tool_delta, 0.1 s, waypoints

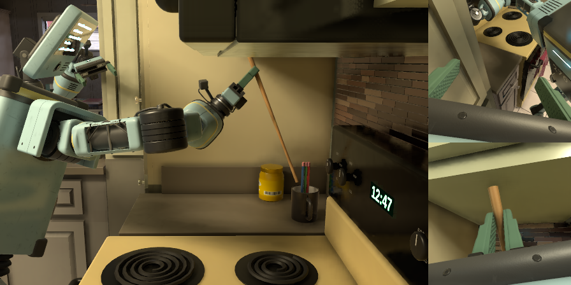R 116 29 1175, 68 -71 18, 8 -17 -98, 13. L -428 58 1483, 54 37 -76, -84 30 -45, 110. Camera 459, 0 20 98, 100 0 0

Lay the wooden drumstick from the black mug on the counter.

R533480474502508496487 L500500500
